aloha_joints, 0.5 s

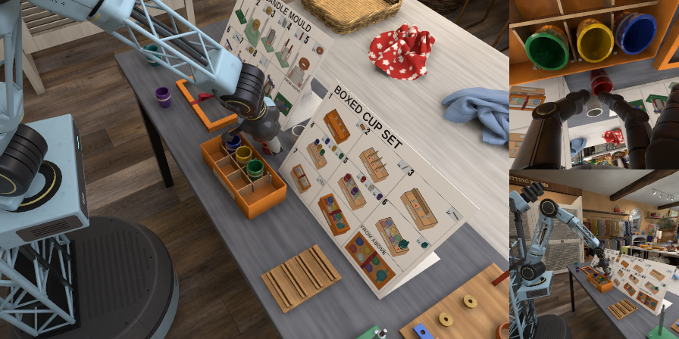R joints 23 19 11 118 29 30 -129, 689 -65 80, 35 22 -91, -9 97 20, 12, tips 0 -19 176, 30 126 155, 0 17 178, -30 126 155. Torso joints 335. Base. Camera 415 -714 863, 20 57 -80, 94 -33 0
[0.398, 0.324, 0.191, 2.058, 0.499, 0.516, -2.257, 0.08, 0.000, -0.019, 0.176, 0.030, 0.126, 0.155, 0.000, 0.017, 0.178, -0.030, 0.126, 0.155, 0.335, 0.000, 0.000, 0.000]

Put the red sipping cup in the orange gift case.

[0.410, 0.348, 0.206, 2.072, 0.517, 0.479, -2.284, 0.08, 0.000, -0.019, 0.176, 0.030, 0.127, 0.156, 0.000, 0.017, 0.178, -0.030, 0.126, 0.156, 0.335, 0.000, 0.000, 0.000]
